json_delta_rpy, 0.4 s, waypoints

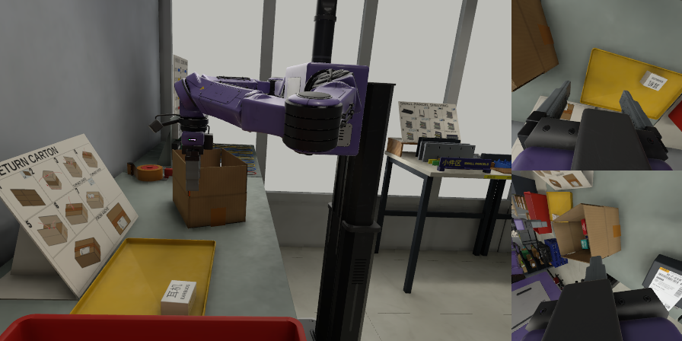R 421 -285 270, 0 71 -71, 26 -68 -68, 0. L 409 251 199, 0 -1 -100, -4 100 -1, 94. Base. Camera 336 1055 438, -10 -96 -25, -100 8 5

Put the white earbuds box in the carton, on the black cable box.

{"right": {"position": {"x": 0.0, "y": 0.0, "z": -0.1}}, "left": {"position": {"x": 11.1, "y": 154.3, "z": -65.8}, "rotation": {"roll": 0.2, "pitch": 0.2, "yaw": -6.6}}}
